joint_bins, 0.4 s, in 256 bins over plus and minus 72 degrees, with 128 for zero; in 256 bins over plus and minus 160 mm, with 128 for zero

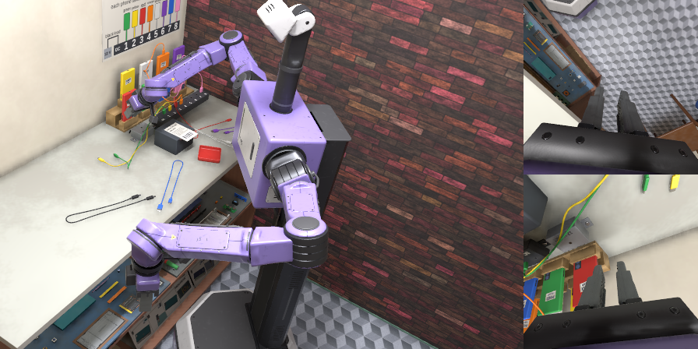R joints 34 98 125 124 21 82 -102, 437 -504 151, 36 -47 -81, 83 56 5, 21. L joints 150 74 20 107 -52 -91 50, 450 420 200, 0 0 -100, 0 100 0, 24. Torso joints 824. Base. Camera 549 1213 1215, -30 -75 -59, -95 24 18

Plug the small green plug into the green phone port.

130 95 119 114 100 143 126 58 129 129 128 128 128 128 128 65 128 128 128 128
